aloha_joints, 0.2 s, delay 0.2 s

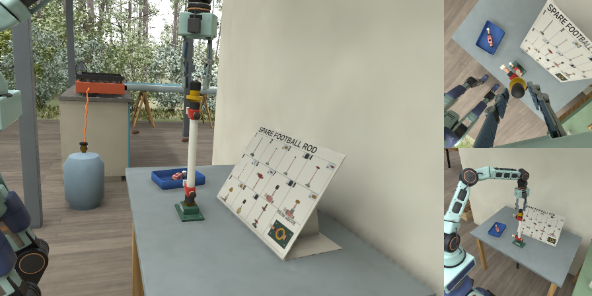R joints -13 43 -49 72 32 78 -91, 592 -142 410, 0 0 -100, 84 -54 0, 50. Torso joints 408. Base. Camera 312 -1081 453, 36 90 -23, 93 -35 7
[-0.232, 0.748, -0.848, 1.254, 0.550, 1.370, -1.580, 0.36, 0.408, 0.000, 0.000, 0.000]

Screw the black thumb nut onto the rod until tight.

[-0.153, 0.705, -0.692, 1.243, 0.439, 1.345, -2.168, 0.14, 0.407, 0.000, 0.000, 0.000]
